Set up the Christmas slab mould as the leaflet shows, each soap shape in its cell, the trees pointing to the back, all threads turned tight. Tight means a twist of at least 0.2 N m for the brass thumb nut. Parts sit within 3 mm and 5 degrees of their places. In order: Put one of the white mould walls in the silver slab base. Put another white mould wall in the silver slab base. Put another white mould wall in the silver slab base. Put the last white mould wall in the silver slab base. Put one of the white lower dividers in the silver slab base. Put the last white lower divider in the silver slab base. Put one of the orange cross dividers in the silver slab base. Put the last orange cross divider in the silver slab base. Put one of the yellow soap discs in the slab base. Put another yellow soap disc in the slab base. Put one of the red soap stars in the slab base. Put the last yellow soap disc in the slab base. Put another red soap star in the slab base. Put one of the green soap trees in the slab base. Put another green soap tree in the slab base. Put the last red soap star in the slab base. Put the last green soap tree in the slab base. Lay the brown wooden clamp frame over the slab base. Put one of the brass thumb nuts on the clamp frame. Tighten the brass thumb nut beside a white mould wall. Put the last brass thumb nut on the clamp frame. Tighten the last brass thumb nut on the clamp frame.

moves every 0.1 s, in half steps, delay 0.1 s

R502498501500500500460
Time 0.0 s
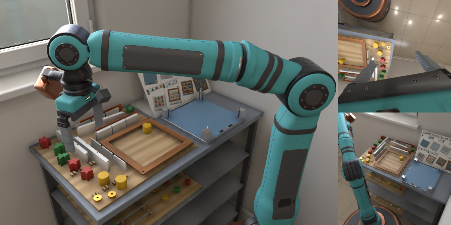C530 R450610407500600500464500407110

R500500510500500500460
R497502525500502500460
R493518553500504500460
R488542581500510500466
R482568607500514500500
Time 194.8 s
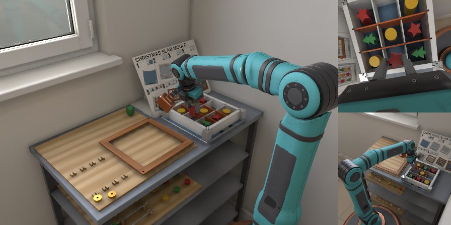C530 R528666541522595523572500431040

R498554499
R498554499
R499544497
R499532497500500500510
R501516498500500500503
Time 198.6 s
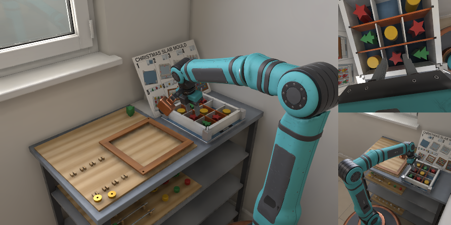C530 R527668541521595523573500432043

R418460468504476501500
R381480462506462502500
R352494471509450501500
R337502490512440501500
R333504514516436499500
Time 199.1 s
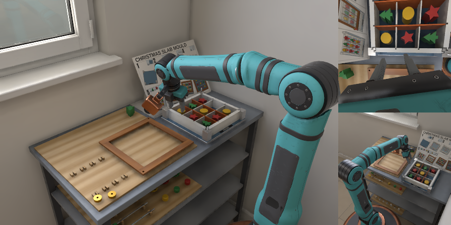C530 R506662535515594531587503451049

R332504532517432497500
R335504549518434495500
R341504558521438495500
R354508560518450495500
R375512555515460496500
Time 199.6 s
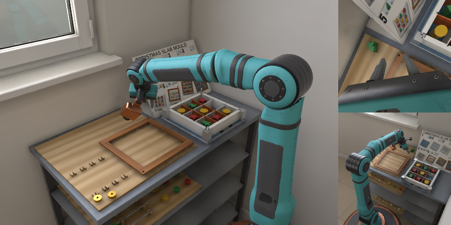C530 R471663544500589546600502496049

R409514544511474498500
R441516532508484498500
R470510518
R490506508
hold
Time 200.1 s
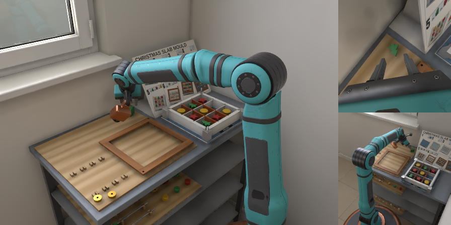C530 R455666551494586551599500511049

hold
hold
R500514510
R499534519
R498552530
R498558535
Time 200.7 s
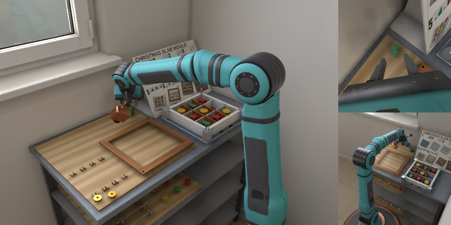C530 R455669553494586551599500511049

R498550530
R499540523
R499520512
R499506504500498500500
hold
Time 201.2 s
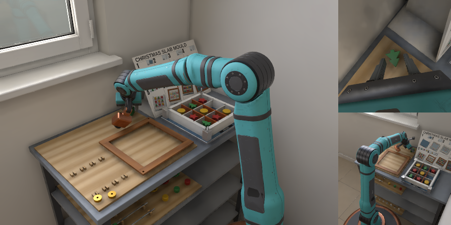C530 R454680559494586551599500511049

R501498498500500500465
hold
hold
hold
hold
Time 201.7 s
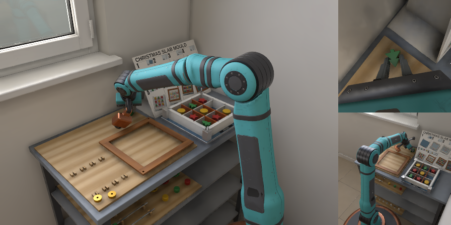C530 R454680560494586551599500512027

hold
R504482488
R505466475
R520450446
R537446421
R557454396
R569466382
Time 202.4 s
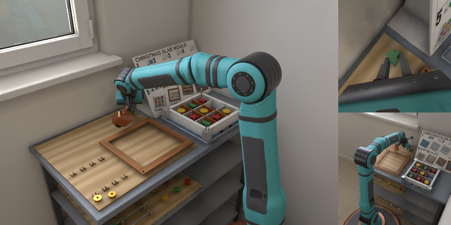C530 R456674553494586551599500512027

R576482375
R578494379
R571510393
R558522412
R539532440
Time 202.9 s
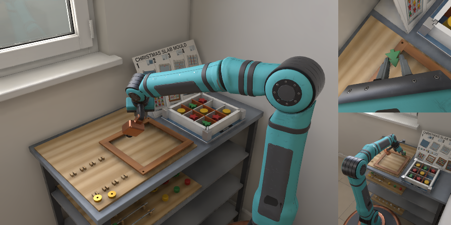C530 R472670528494585552599500512027

R522534464
R510524485
hold
hold
hold
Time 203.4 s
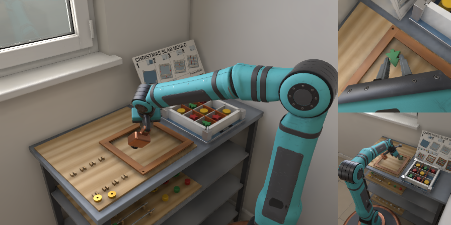C530 R477676520494586551599500512027

R503506499
R503514499
R503518499
R503516499500500500512
R501510498
R501504498
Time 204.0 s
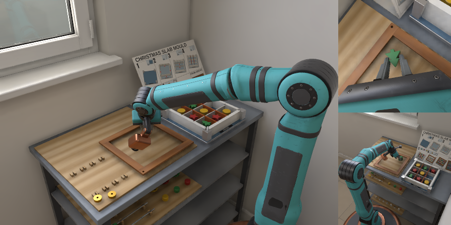C530 R477679520494586551599500512028

hold
hold
hold
R502480489
R503464478
R505444467
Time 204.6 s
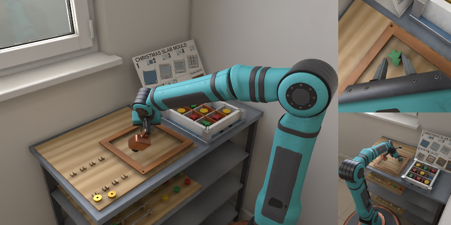C530 R477679519494586551599500512039

R505440465499502502500
R505446472497510505500
R504460483490522510500
R501478498482542519500
R499490509475558526522
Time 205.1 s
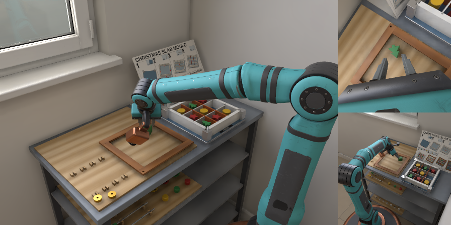C530 R478668514495587549600504504039

R501498513468576532500
R500500514465588534500
R501500513462596530500
R499500512463598526500
R499500512462598520500
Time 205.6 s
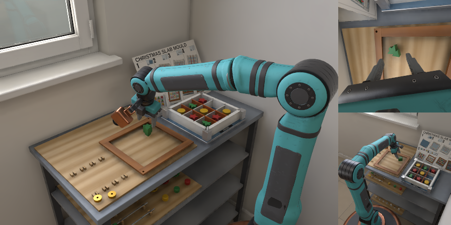C530 R477668517497596528581519445061

R499498512465598515500
R501498513467592509500
R499496512472580505500
R500498510479562502500
R499496509484544501500
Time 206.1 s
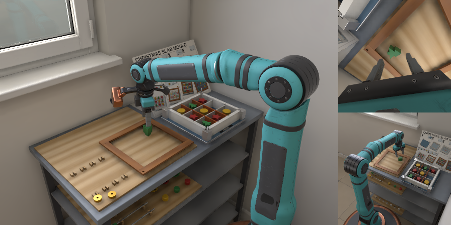C530 R477668519500600505526505404061

hold
hold
R501496498500502500500
hold
hold
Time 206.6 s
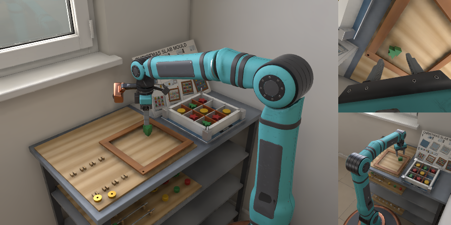C530 R477668520500600500511500401061

R505516496
R508532496
R509552494
R505556496
R502552497
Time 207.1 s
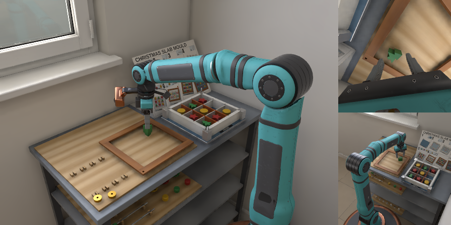C530 R478674520500600500511500401061

R501538498
R501522498
hold
hold
R501498498500500500471
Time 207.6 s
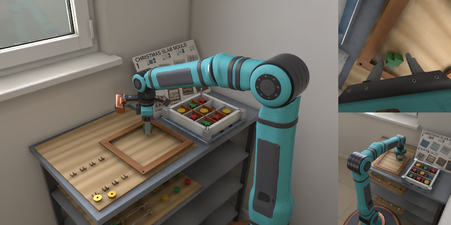C530 R478681520500600500511500401061

hold
hold
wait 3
R501478498
R506458502500502500500
R524436511502516501500
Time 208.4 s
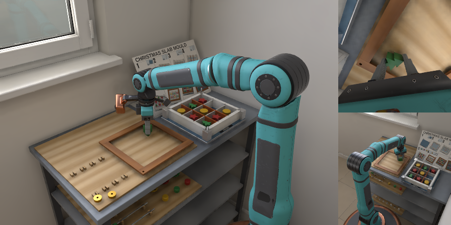C530 R478680520500600500511500401044

R548428526500532500500
R577434543500560500500
R598442558501580498500
R608460565501596498500
R607472564501600498500
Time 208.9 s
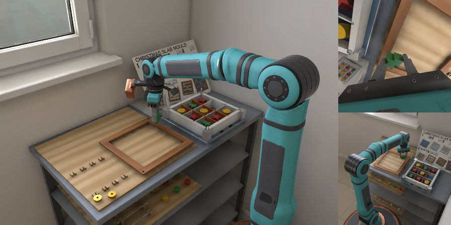C530 R488667527499600499482499402044

R602482560501602498500
R598486558501602498500
R595488556501604498500
R593490555501604498500
R593490555501604498500
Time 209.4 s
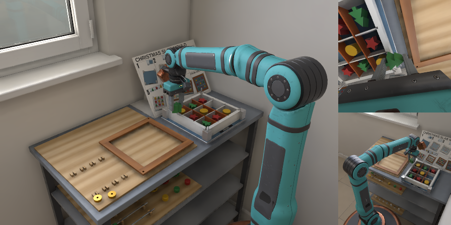C530 R510663540499600499420499441044

R595492556501604498500
R597492557501604498500
R600494559499604497500
R607496564499602497500
R612502567499600497500
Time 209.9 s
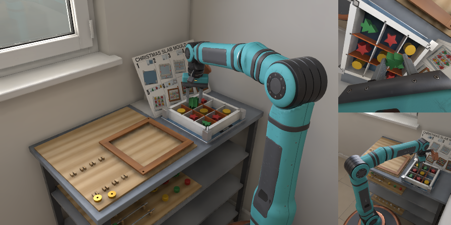C530 R530662552499600500401499514044

R608510565501588498500
R597518557501570498500
R571526542501546498500
R545528526501524498500
R521522512501510498500
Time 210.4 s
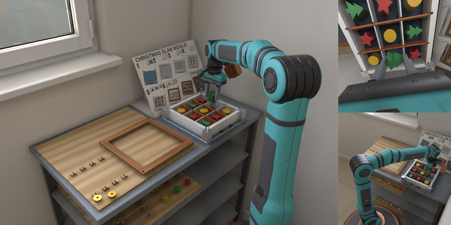C530 R551664565499600500426499568044

hold
hold
hold
R502516497
R502536497500502500500
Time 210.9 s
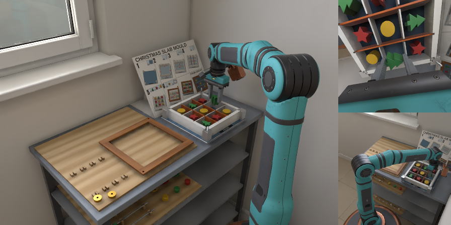C530 R554667567500600500429500571044

R502552497
R501552496
R501542496
R501530496500500500510
R501516498500500500504
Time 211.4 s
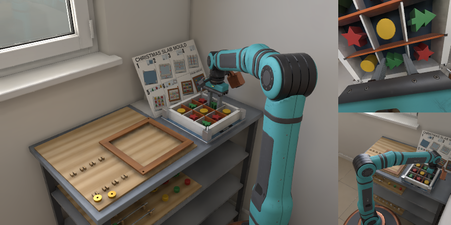C530 R554678567500600500430500571044

hold
hold
hold
hold
hold
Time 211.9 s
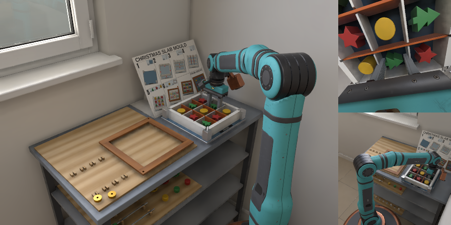C530 R554679567500600500430500571048

hold
R502480497
R502462497
R501442498
R498434496
